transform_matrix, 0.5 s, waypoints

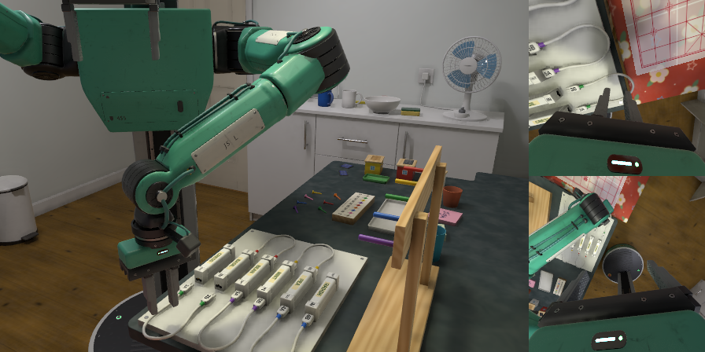R 501 -3 1220, 0 0 -100, 0 -100 0, 110. L 621 46 824, 0 0 -100, 45 -89 -1, 26. Camera 1241 130 1265, -93 13 -34, 14 99 0
right matrix: 1.000 0.000 -0.003 0.501 0.000 -1.000 -0.001 -0.003 -0.003 0.001 -1.000 1.220; gripper: 0.110
left matrix: 0.893 0.450 -0.002 0.621 0.450 -0.893 0.005 0.046 0.000 -0.005 -1.000 0.824; gripper: 0.026

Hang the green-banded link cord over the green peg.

right matrix: 1.000 0.000 -0.003 0.501 0.000 -1.000 -0.002 -0.003 -0.003 0.002 -1.000 1.220
left matrix: 0.661 0.750 0.006 0.645 0.750 -0.661 0.003 0.016 0.007 0.003 -1.000 0.824
